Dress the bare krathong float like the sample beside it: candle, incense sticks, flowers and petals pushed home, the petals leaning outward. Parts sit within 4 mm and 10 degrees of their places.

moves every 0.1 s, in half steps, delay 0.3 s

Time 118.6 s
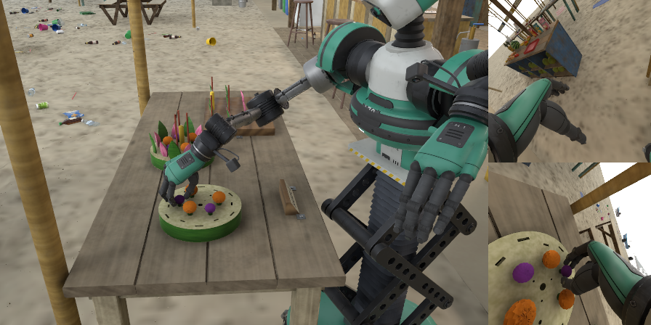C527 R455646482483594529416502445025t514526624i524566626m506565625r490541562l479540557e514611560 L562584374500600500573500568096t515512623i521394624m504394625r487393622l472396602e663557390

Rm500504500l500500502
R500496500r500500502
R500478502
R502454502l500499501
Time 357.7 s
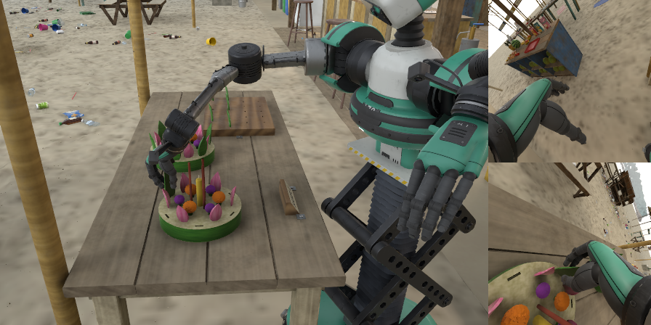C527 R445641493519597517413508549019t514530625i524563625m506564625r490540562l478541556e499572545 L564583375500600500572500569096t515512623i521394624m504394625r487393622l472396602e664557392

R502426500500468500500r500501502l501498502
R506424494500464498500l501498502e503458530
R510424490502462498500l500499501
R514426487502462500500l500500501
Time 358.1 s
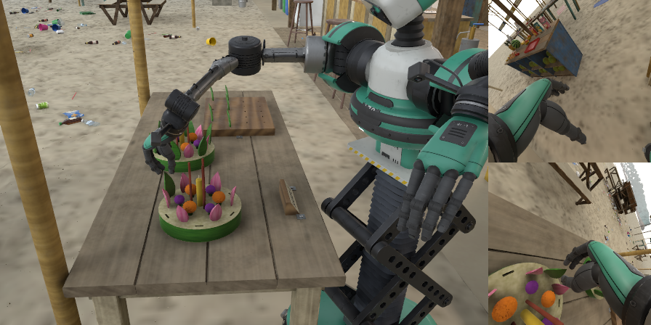C527 R445628494517597519408508539020t515529625i524564625m506564625r490539564l478541557e498567549 L564584375500600500572500569096t515512623i521394624m504394625r487393622l472396602e664557392

R518434487500466500500t500499500i500502500m500502500
R518440487500468500500
R514458491500478500500
hold
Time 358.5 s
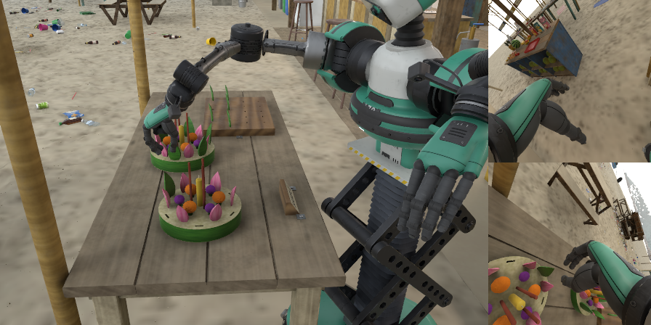C527 R447612491511597524401508513020t515529625i524564625m506564625r490540566l478539559e499559555 L564584375500600500572500569096t515512623i521394624m504394625r487393622l472396602e664557392

hold
R498500500
hold
B500497497
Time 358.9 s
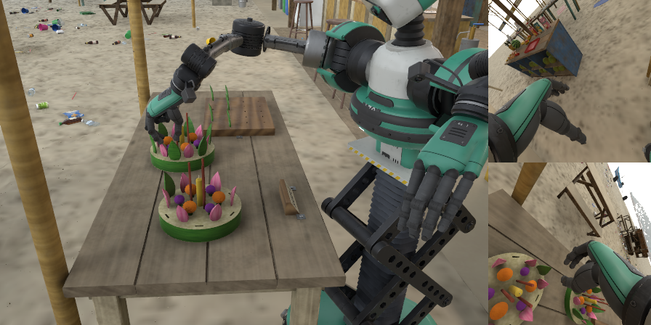C527 R449605490508597525400508500023t514528625i524566625m506566625r490540566l478539560e500556558 L564583375500600500572500569096t515512623i521394624m504394625r487393622l472396602e664557392

B500489488
B499479477
B498469467
B497461458
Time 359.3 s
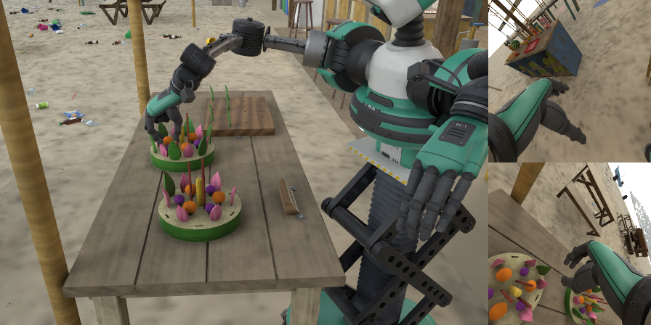C527 R449605491508596525400508501023t514528625i524566625m506566625r490540566l478539560e500556559 L563584376500600500573500569096t515512623i521394624m504394625r487393622l472396602e664557392

B497453449
B496447442
B496443438
B495441435
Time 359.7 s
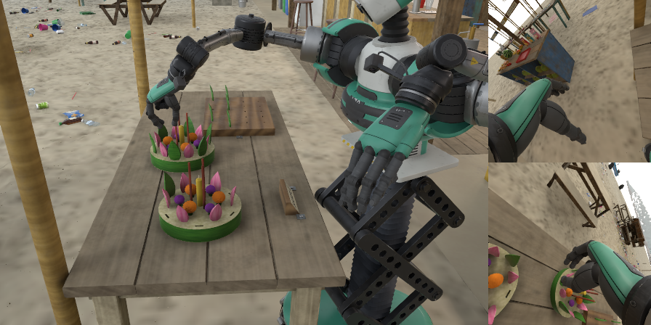C527 R444605521511596524401508512023t514528625i524566625m506566625r490540566l478539560e502556579 L545584394500600500580500560096t515512623i521394624m504394625r487393622l472396602e650557399

B495440434
B494440434
B495442437
B495446441
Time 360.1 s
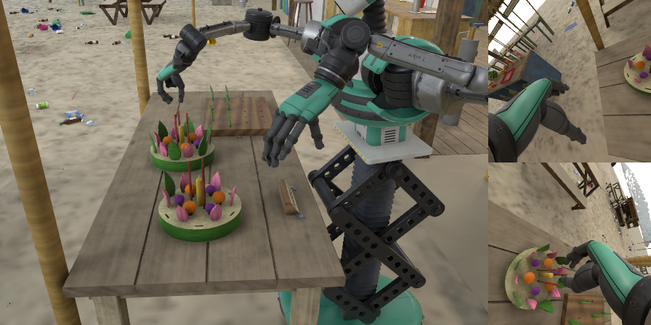C527 R442606574515597521405508530023t514528625i524566625m506566625r490540566l478539560e510556619 L518584431500600500590500545096t515512623i521394624m504394625r487393622l472396602e623557415

B496452447
B497459455
B499468464
B499477474
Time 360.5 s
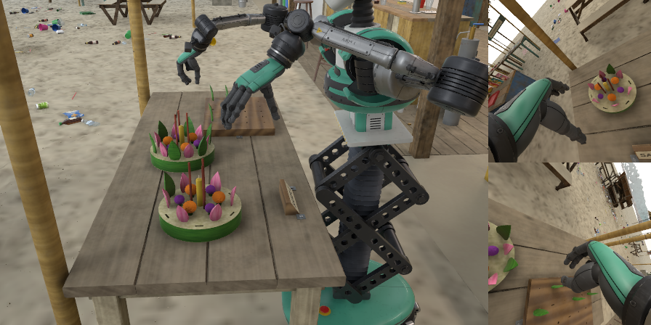C527 R452606626519597518412508547023t514528625i524566625m506566625r490540566l478539560e527556658 L500583471500600499596500528096t515512623i521394624m504394625r487393622l472396602e599557436

B500487485
hold
hold
hold
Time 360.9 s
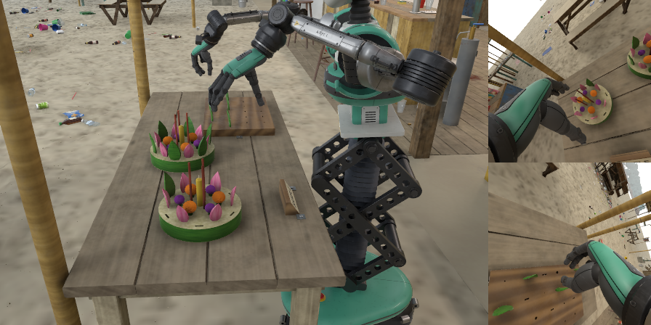C527 R460606652520597516417508555023t514528625i524566625m506566625r490540566l478539560e540556680 L493583494500600499598500518096t515512623i521394624m504394625r487393622l472396602e587557451

hold
hold
R506482494500488500500
R511470478500476500500
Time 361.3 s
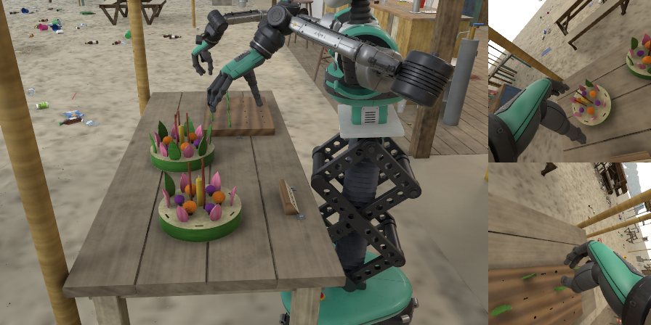C527 R460605651520597516417508555023t514528625i524566625m506566625r490540566l478539560e541556681 L493584493500600500598500518096t515512623i521394624m504394625r487393622l472396602e586557452

R511494472500470500500
R511534476500468500500
R507560486500466498500
R504568494500466498500
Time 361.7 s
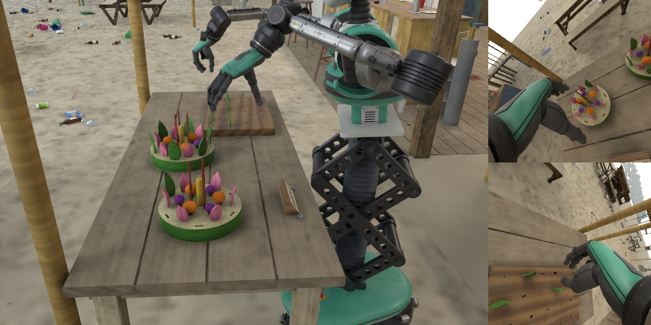C527 R462602650518597518411508546023t514528625i524566625m506566625r490540566l478539560e542555682 L493583494500600500598500518096t515512623i521394624m504394625r487393622l472396602e586557452

R502570498500466500500e515524519
R504570496500466500500e517522519
R504566498500466500500e519524519
R502562498500470500500e515524515
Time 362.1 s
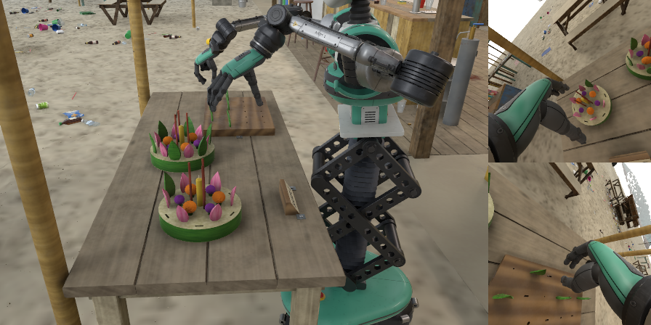C527 R463614647514596523403509522023t514528625i524566625m506566625r490540566l478539560e544560686 L493584493500600500598500518096t515512623i521394624m504394625r487393622l472396602e586557452

R500552500500478502500
R500540500498486500500
R500522500498494500500
R500506500
